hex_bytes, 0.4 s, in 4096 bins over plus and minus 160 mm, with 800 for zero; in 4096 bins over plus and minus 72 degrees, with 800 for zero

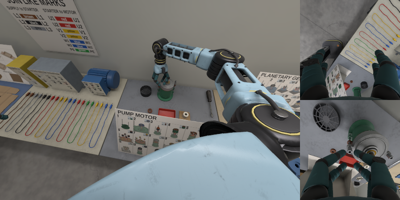R 72 513 467, 7 97 -24, 95 0 30, 17, tips 19 -17 131, 19 16 131, -19 17 131, -19 -16 131. L -494 330 75, 0 100 0, -44 0 90, 112, tips 19 66 131, 19 -66 131, -19 -66 131, -19 66 131. Base. Head -26 57. Camera 684, 0 84 54, 100 0 0

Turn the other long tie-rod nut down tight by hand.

83F89A7FF6BC7F9305D93800800800800800800800800800800800800804803802800800800000800800800800800800800800800800800800800800800800800
